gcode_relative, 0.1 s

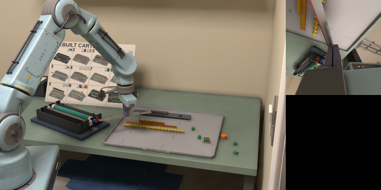R 426 364 878, 0 0 -100, 32 -95 0, 1. Base. Camera 447 -1078 1529, 3 93 -37, 100 -4 -2

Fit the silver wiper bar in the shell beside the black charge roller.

G91 G1 X-11.7 Y9.5 Z1.7 A0.0 B0.3 C7.0 S0.0
